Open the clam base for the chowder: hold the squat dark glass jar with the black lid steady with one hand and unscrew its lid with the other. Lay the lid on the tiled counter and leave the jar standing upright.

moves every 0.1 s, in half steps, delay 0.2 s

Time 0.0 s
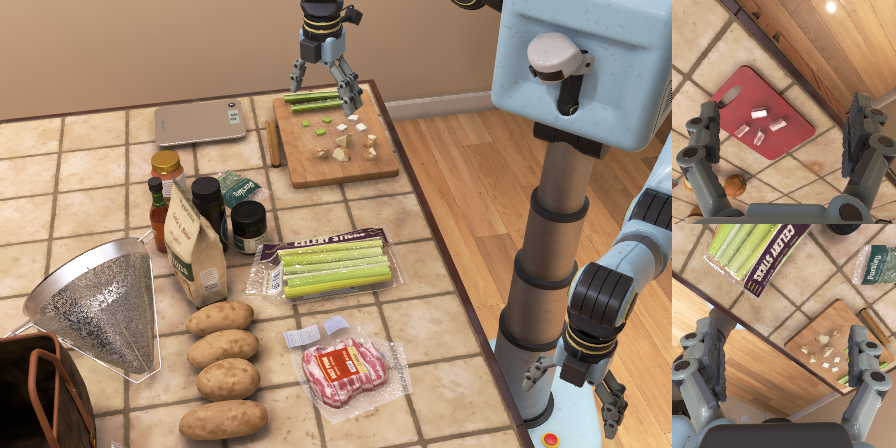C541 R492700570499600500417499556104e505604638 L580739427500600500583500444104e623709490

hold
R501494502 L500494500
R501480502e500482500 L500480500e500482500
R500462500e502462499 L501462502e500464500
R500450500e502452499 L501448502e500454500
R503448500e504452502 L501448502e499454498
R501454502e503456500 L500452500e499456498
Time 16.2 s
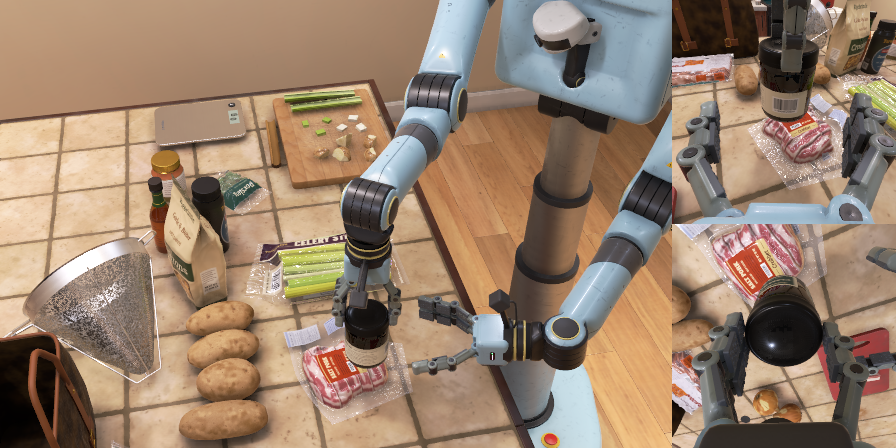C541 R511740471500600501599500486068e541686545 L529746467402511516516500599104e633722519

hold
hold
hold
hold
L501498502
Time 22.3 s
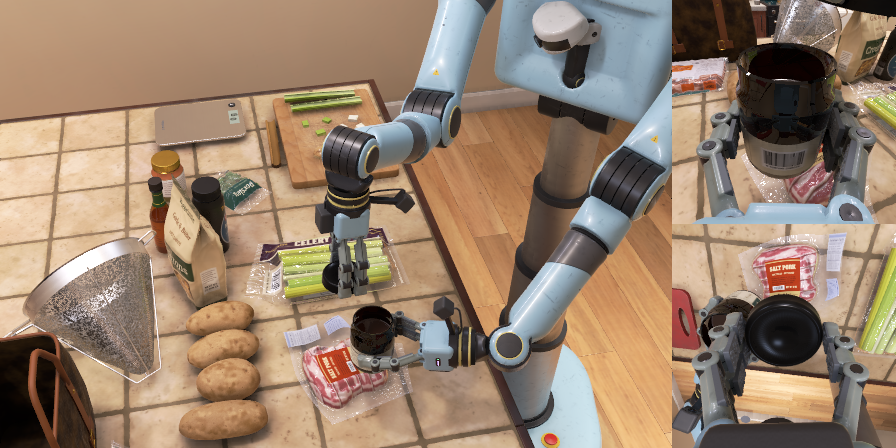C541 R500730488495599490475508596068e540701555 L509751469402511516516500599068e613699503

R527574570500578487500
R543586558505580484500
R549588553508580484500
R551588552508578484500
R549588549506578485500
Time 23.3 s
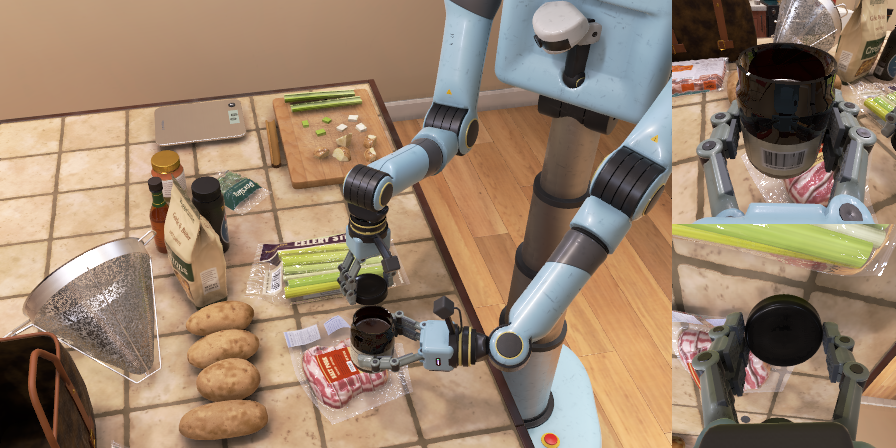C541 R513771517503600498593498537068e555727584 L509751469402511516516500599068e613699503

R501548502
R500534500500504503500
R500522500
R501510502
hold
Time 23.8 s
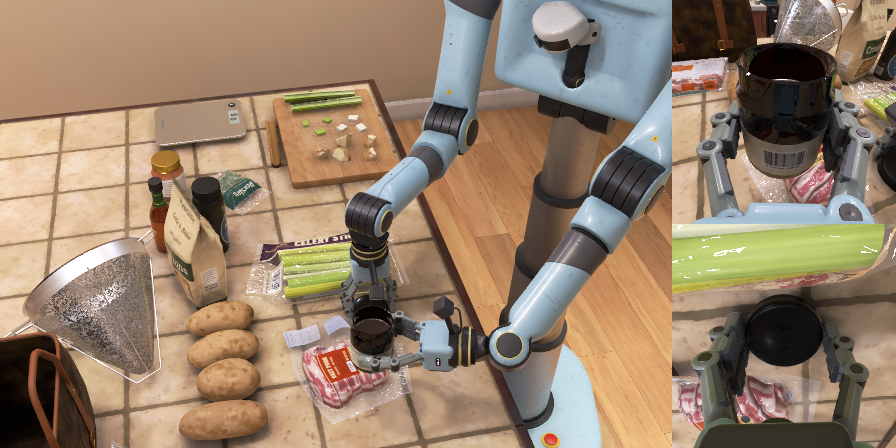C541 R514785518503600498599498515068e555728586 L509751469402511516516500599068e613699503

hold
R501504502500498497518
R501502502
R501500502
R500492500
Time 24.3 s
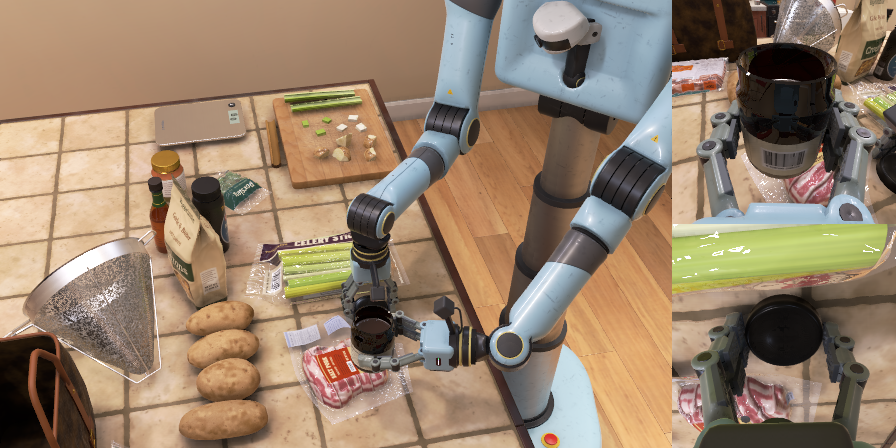C541 R514785518502600499599498515071e555728586 L509751469402511516516500599068e613699503

R501478502
R501460502
R500440500497500500500
R498426497
R489414488500502503500
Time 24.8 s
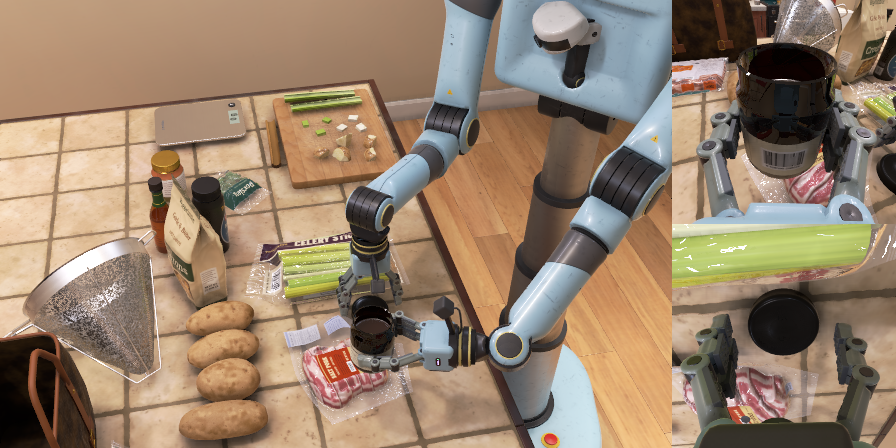C541 R514780518502600498599498516086e555728586 L509751469402511516516500599068e613699503

R479406478499502506500
R468404467496506508500
R459408458493510508500
R455410456490512507500
R454412455487512510500
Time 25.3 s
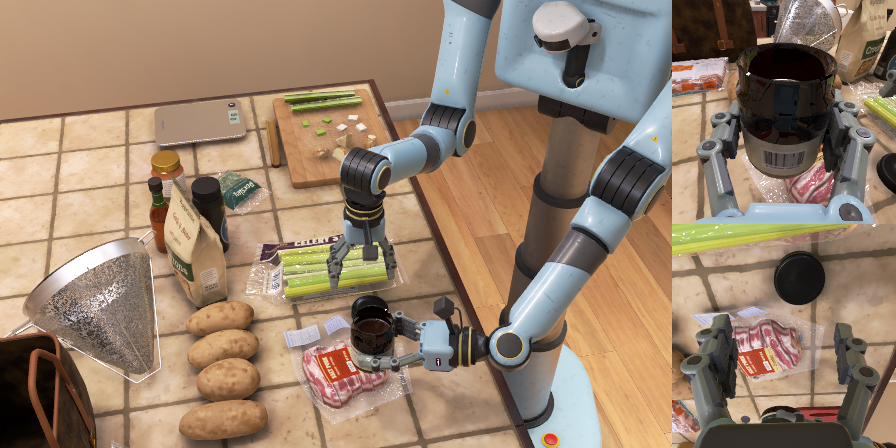C541 R507754511497600494599504511086e550723577 L509751469402511516516500599068e613699503

R455412453486512508500
R461414451486512508500
R477424440492512503500
R502440426498512497500
R531464417504512492500
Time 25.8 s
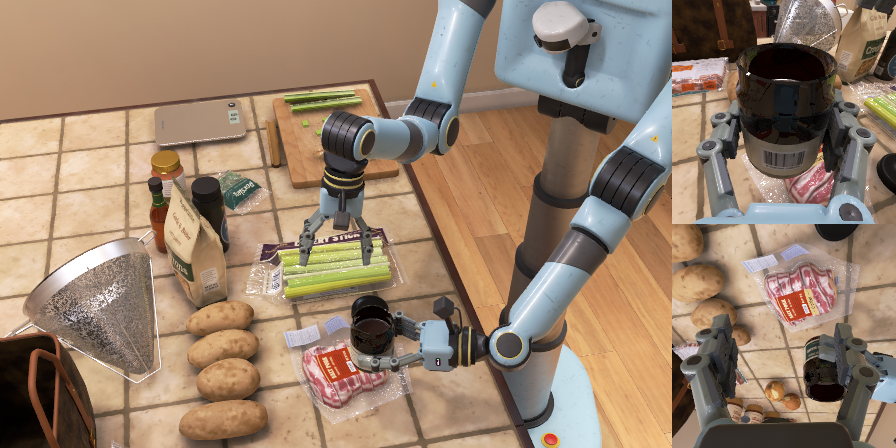C541 R497733499490598485599510500086e542715569 L509751469402511516516500599068e613699503

R553486413510514490500
R561500417514514489500
R558508427514512489500
R547524443511510492500
R532540459508508494500
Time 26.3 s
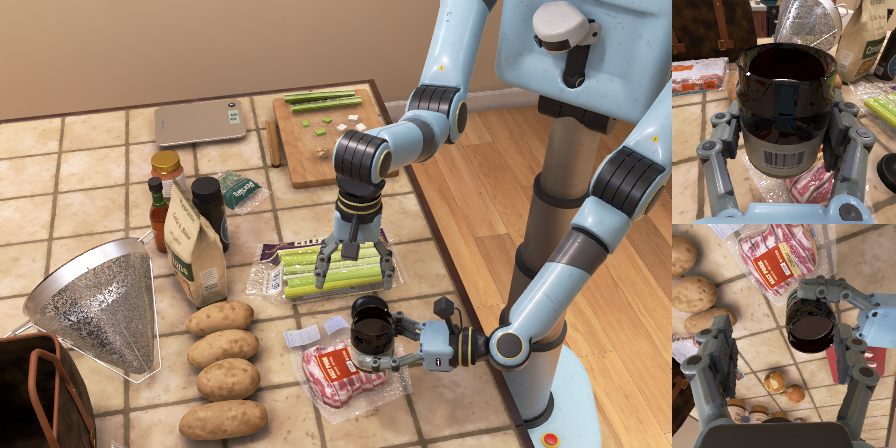C541 R507728477496600494599503488086e542697551 L509751469402511516516500599068e613699503

R520548477
R508546491
R504538499
R501528502
R501516502
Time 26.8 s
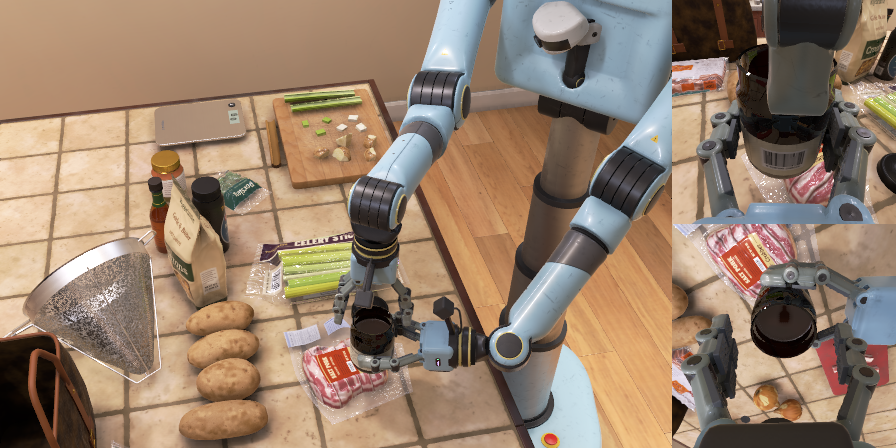C541 R513738470500600500599500484086e542685544 L509751469402511516516500599068e613698503

hold
hold
R501498502500500500460
R501498502500500500460
R501498502500500500460
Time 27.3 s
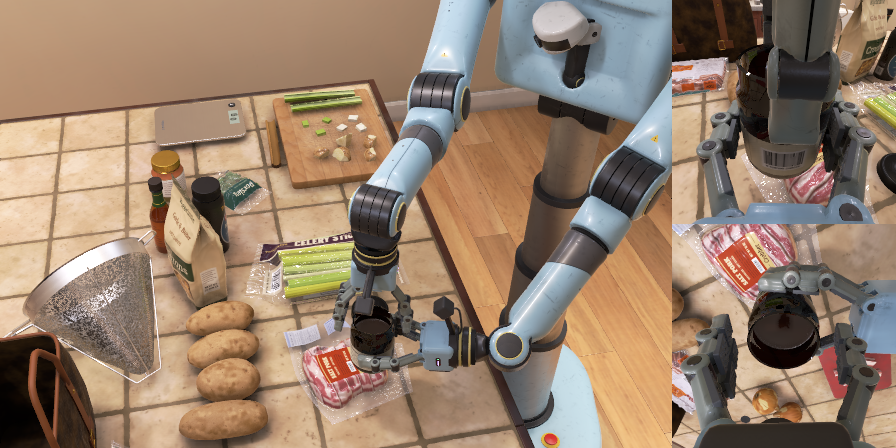C541 R513741470500600500599500484086e542686544 L509751469402511516516500599068e613698503

R501500502500500500460
R501500502500500500460
R501498502500500500490
R501498502500500500490
R501498502500500500490
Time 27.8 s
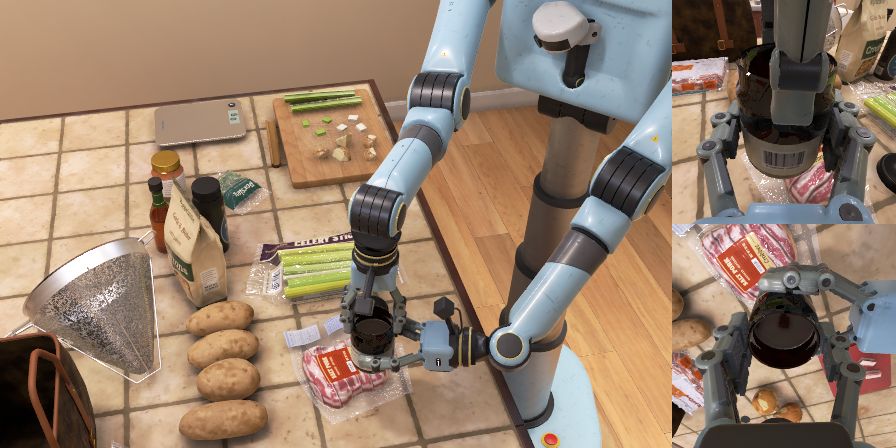C541 R513741470500600500599500484061e542686544 L509751469402511516516500599068e613698503

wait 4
L500498500500500500533
hold
R500498500 L501500502
hold
hold
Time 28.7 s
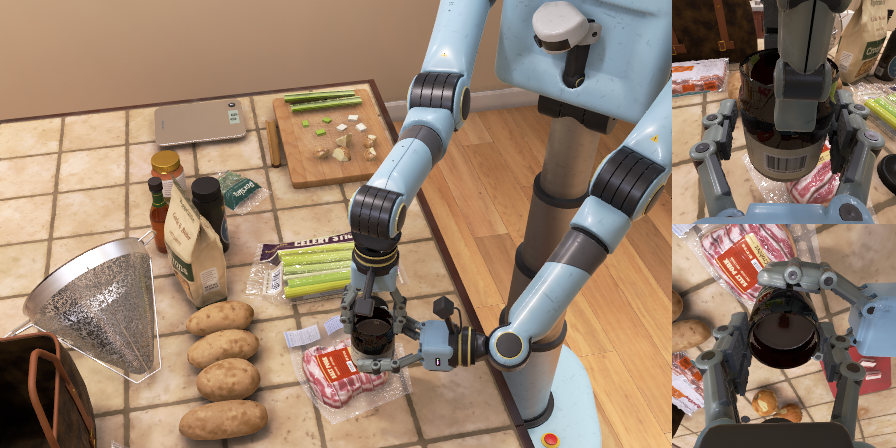C541 R513741470500600500599500484061e542686544 L508750469402511516516500599089e613698503

hold
R494494502 L507498500e514528519
R479496506 L519498498
R467496509 L530496497
R454496515500492500500 L542494496
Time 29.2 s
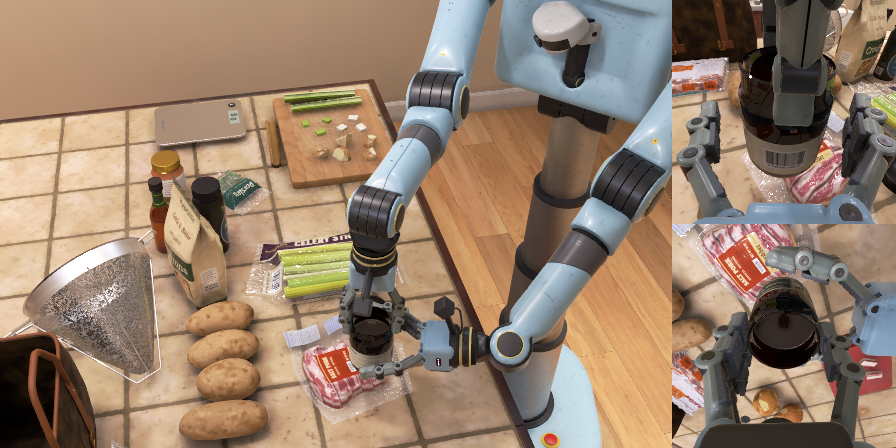C541 R512741470500600500599500484061e541685544 L509751468402511516516500599104e614701505

R441496524500482500500 L551492495
R433498545500468500500 L552494493
R432500563498458501500 L546494495
R438504578500452503500 L538494497
R446506585501450502500 L529494499
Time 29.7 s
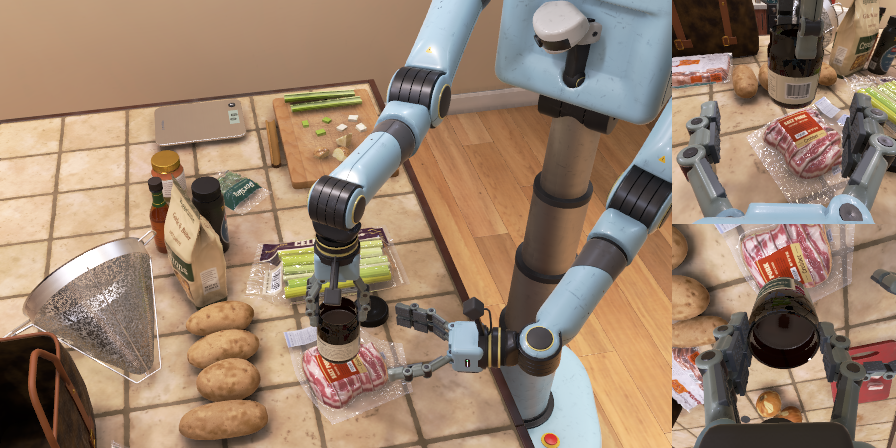C541 R497741477500600500600500502061e534685547 L521749467402511516516500599104e626716514

R453506587501450502500 L514496499
R454506589501450502500 L506500501
R454506592501450502500
R454504592501450502500
R456504592500450503500
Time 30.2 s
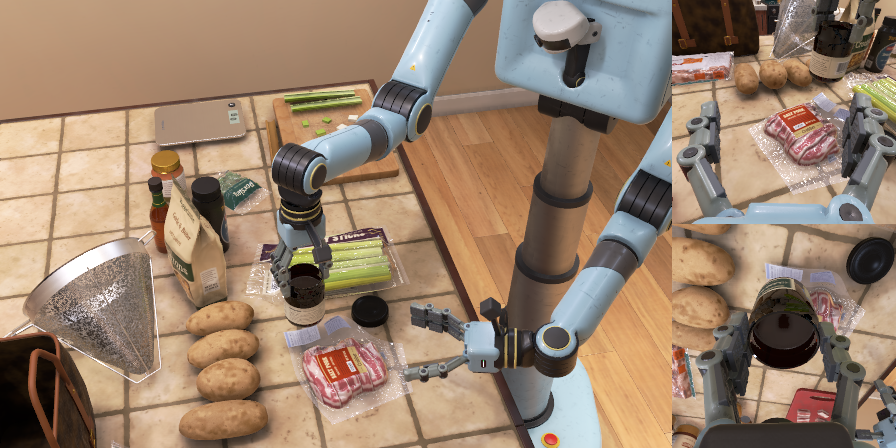C541 R483743499500600499589501546061e528702563 L526749466402511516516500599104e630719516

R460504594498450504500
R466504598498450507500
R467502599498450507500
R468502598501450504500
R470502597502450503500
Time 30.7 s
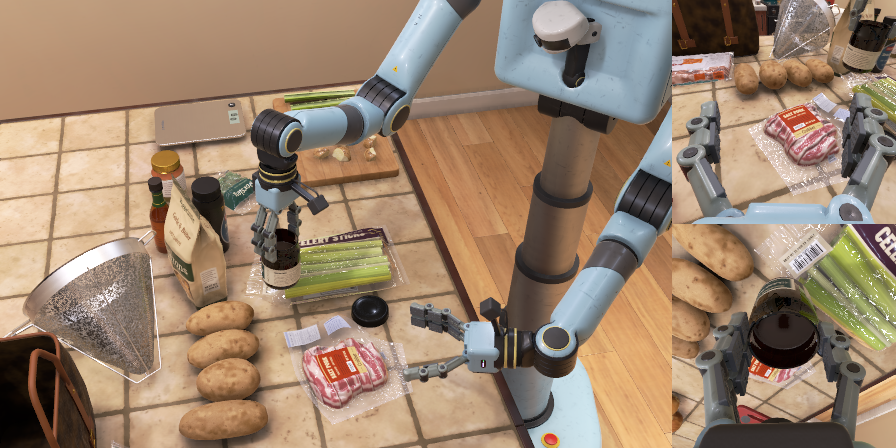C541 R472745524497600495558506581061e520713584 L526749466402510516516500599104e630719516

R469502595506452501500
R468500594507452500500
R466500592508454497500
R468500591506458498500
R468506591504468499500
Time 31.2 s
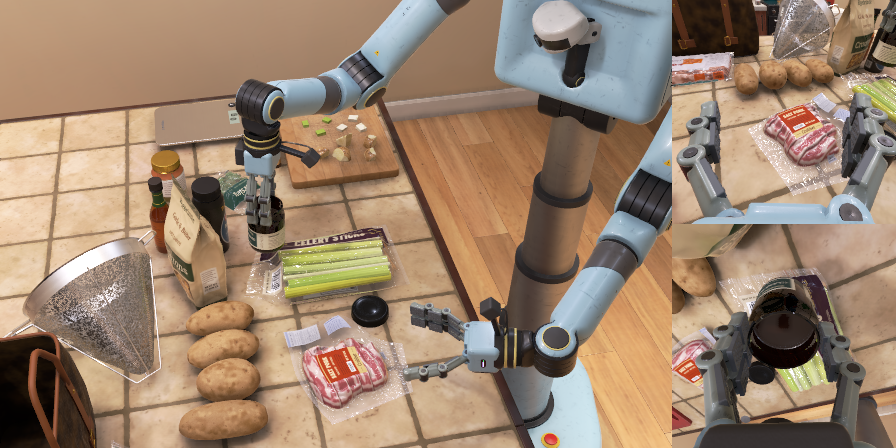C541 R463746550498600497516504599061e511715610 L526749466402510516516500599104e630719516

R470514587504480499500
R476532568 L503498500
R482550546502498499500
R490558523
R495554506
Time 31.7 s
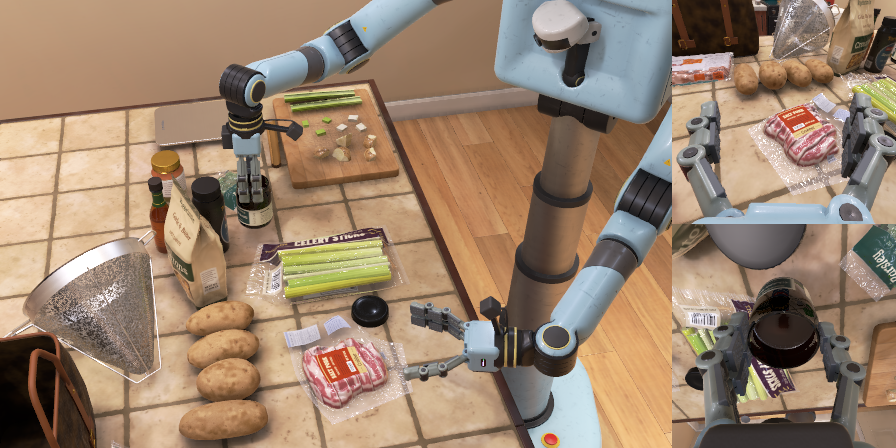C541 R455752571500600500495500600061e504708632 L526749466402510516516500599104e630719516

R499546498
R502536496
R502526496
R500516497
R500506497
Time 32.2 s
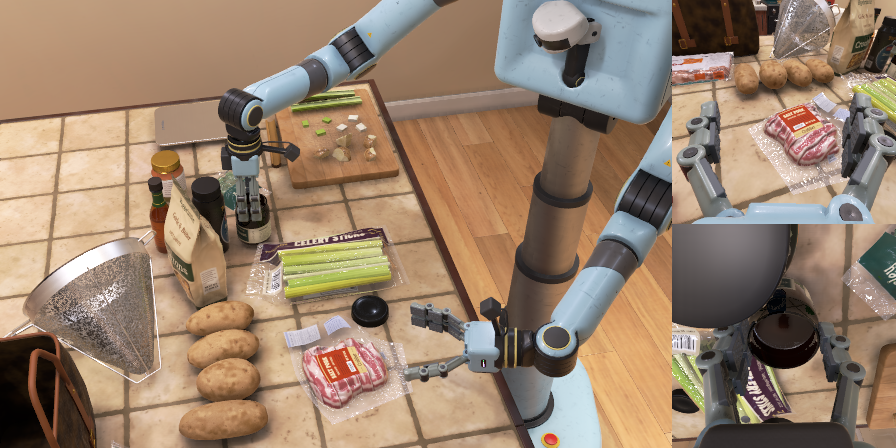C541 R454765572500600500495500600061e508711631 L526749466402510516516500599104e630719516

hold
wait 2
L500500500
R500502500498500501540
R500502500498500501540
R500502500498500501540
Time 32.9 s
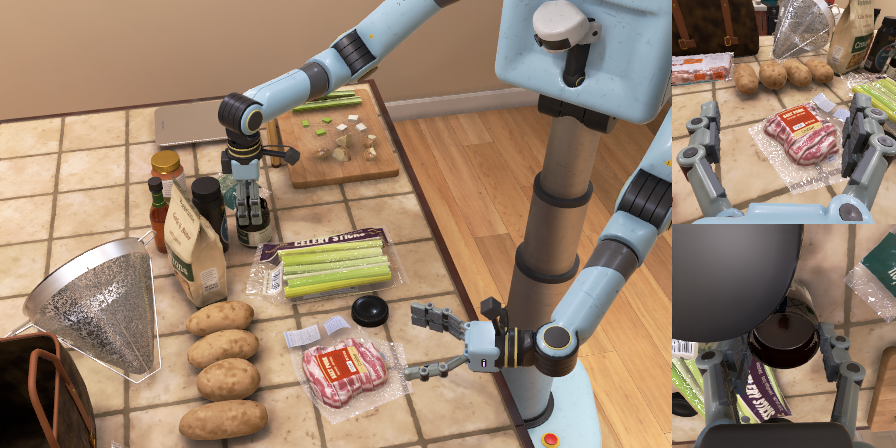C541 R454767572501600501495499600061e508712630 L526749466402510516516500599104e630719516

R503500500498500501537
hold
hold
hold
hold
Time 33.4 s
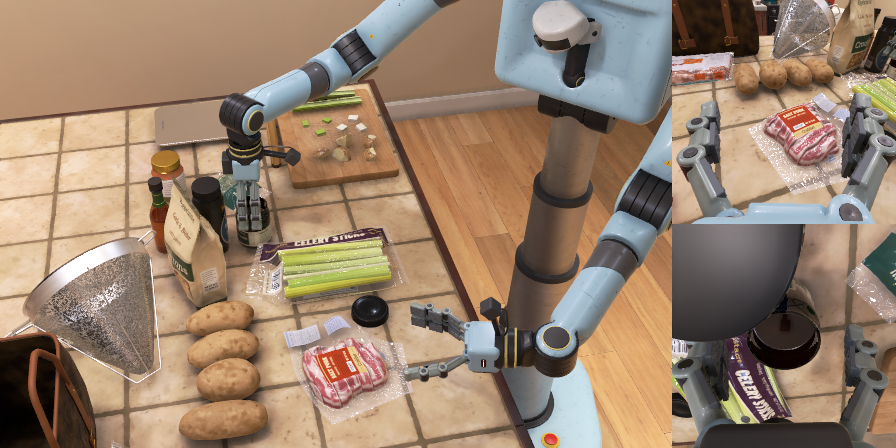C541 R454767572500600500495500600104e508712630 L526749466402510516516500599104e630719516

R500498500
R500496500
R500486500
R501470502
R506454501
R514444502
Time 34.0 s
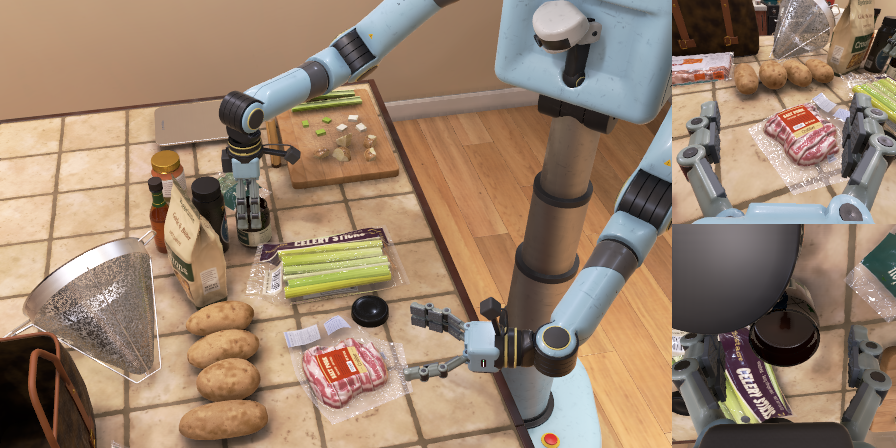C541 R454765572500600500495500600104e508712631 L526749466402510516516500599104e630719516

R524440502
R537444503
R544450502
R544458502
R538466501
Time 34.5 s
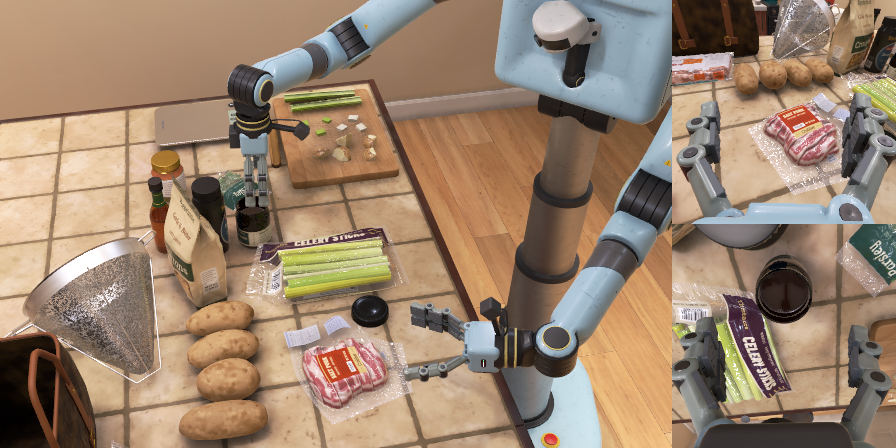C541 R460751572499600500495500600104e505707636 L526749466402510516516500599104e630719516

R531474502500500497500
R522482503
R511490502
hold
hold
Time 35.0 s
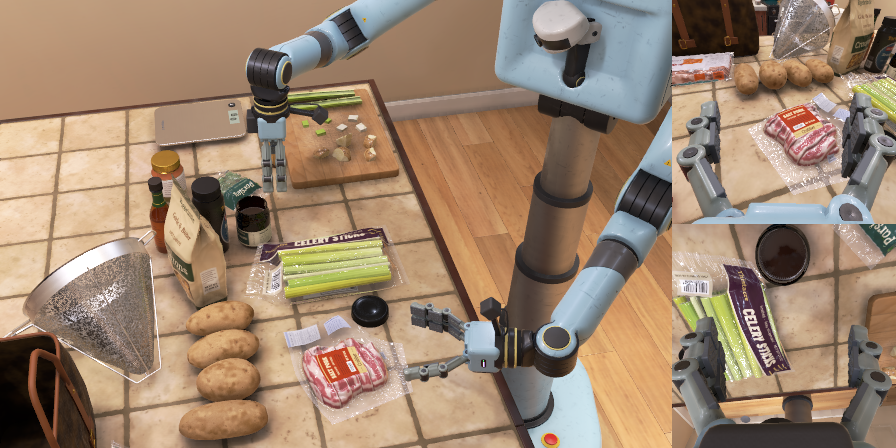C541 R468743573499600500495500600104e504705641 L526749466402510516516500599104e630719516

hold
hold
hold
hold
hold
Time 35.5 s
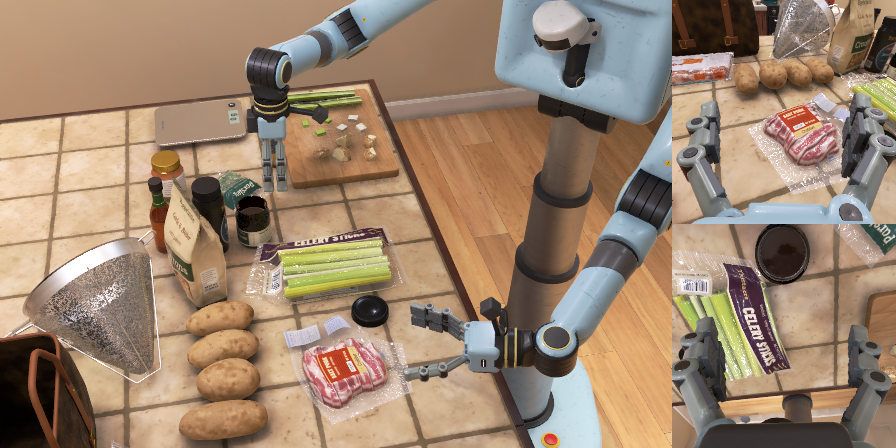C541 R468743573500600500495500600104e504704641 L526749466402510516516500599104e630719516

hold
hold
hold
hold
hold
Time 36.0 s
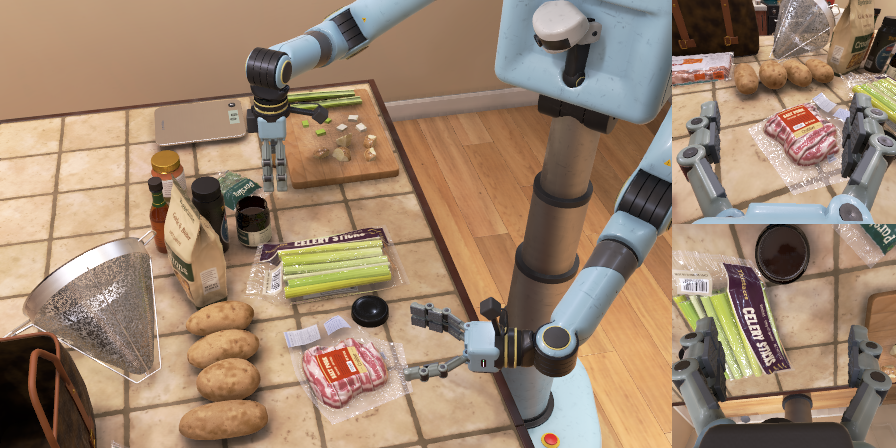C541 R468743573500600500495500600104e504704641 L526749466402510516516500599104e630719516

done
